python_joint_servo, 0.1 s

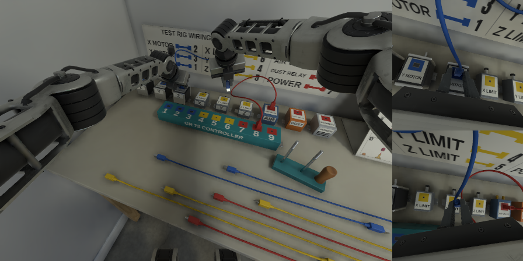R joints 96 5 -114 44 87 -69 41, 666 -123 124, 37 -21 -90, -2 -97 22, 14. L joints 79 2 -91 28 80 -40 9, 733 62 73, 61 -22 -76, -34 -94 0, 26. Torso joints 367. Base. Head 0 48. Camera 119 0 458, 67 0 -74, 0 -100 0
right.servo_j([1.674, 0.082, -1.990, 0.763, 1.516, -1.208, 0.714])
right.gripper.move(0.014)
left.servo_j([1.381, 0.043, -1.582, 0.489, 1.395, -0.692, 0.158])
left.gripper.move(0.026)
torso.move(0.367)
base.move(0.000, 0.000, 0.000)
head.move(-0.001, 0.839)

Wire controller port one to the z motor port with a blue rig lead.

right.gripper.move(0.000)
left.servo_j([1.387, 0.063, -1.591, 0.528, 1.382, -0.696, 0.187])
